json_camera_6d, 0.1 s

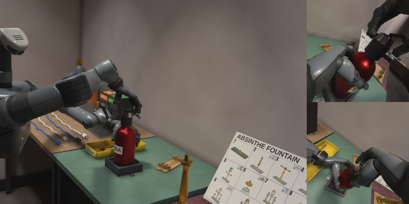R -125 46 1543, -8 97 24, 84 -6 54, 53, tips 14 11 124, 26 79 125, 6 82 125, -16 89 121. L -123 161 1560, 12 53 -84, -99 -3 -15, 87, tips 17 6 124, 28 -97 124, 6 -97 125, -17 -97 122. Base. Camera 681, 7 -97 -24
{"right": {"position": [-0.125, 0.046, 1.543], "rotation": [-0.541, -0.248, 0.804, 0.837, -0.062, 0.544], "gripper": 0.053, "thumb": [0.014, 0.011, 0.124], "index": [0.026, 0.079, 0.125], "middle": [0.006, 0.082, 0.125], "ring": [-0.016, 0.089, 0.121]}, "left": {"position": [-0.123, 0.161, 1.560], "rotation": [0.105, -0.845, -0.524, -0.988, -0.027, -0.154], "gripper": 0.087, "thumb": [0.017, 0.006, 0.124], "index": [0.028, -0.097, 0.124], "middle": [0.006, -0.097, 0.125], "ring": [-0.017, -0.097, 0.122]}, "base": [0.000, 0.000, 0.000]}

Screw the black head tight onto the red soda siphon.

{"right": {"position": [-0.120, 0.047, 1.544], "rotation": [-0.388, -0.249, 0.888, 0.918, -0.017, 0.396], "gripper": 0.052, "thumb": [0.017, 0.012, 0.124], "index": [0.027, 0.081, 0.125], "middle": [0.006, 0.082, 0.124], "ring": [-0.016, 0.088, 0.121]}, "left": {"position": [-0.122, 0.162, 1.560], "rotation": [0.111, -0.845, -0.523, -0.986, -0.029, -0.163], "gripper": 0.072, "thumb": [0.020, -0.030, 0.126], "index": [0.028, -0.075, 0.126], "middle": [0.005, -0.082, 0.124], "ring": [-0.019, -0.090, 0.123]}, "base": [0.000, 0.000, 0.000]}
